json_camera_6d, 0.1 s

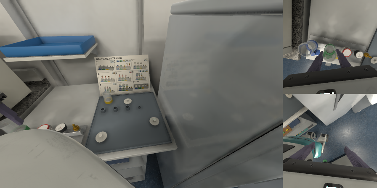R 255 235 22, 0 76 64, 85 34 -40, 128. L -566 133 403, 0 77 64, 88 -31 37, 55. Base. Head 31 40. Camera 1373, 0 -77 -64
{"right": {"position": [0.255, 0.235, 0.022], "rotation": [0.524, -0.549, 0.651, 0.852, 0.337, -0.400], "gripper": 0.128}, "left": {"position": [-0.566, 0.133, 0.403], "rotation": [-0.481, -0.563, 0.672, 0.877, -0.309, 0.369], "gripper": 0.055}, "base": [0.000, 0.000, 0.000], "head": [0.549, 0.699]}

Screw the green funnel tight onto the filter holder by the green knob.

{"right": {"position": [0.254, 0.235, 0.022], "rotation": [0.524, -0.549, 0.651, 0.852, 0.337, -0.401], "gripper": 0.128}, "left": {"position": [-0.566, 0.134, 0.405], "rotation": [-0.100, -0.640, 0.762, 0.995, -0.064, 0.077], "gripper": 0.045}, "base": [0.000, 0.000, 0.000], "head": [0.549, 0.699]}
